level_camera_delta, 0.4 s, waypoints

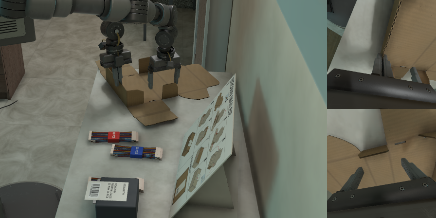R 27 961 1680, -3 100 6, -91 0 -42, 100. L -147 943 1644, 10 98 -18, 90 -1 43, 2. Base. Camera 1010, 2 54 84, 100 -3 0

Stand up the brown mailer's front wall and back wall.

R517515473500499500500 L500508499499501501498 B500500500
